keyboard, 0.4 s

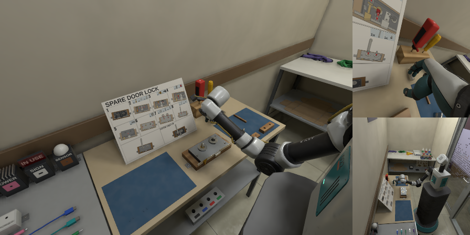R 147 558 730, -7 100 5, 8 -5 100, 42, tips 15 18 125, 24 76 125, 6 76 125, -10 40 66, -21 39 59. Base. Camera 1452, -2 61 79, 100 3 0

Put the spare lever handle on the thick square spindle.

> d23 f18 w33 e27 j3 x1
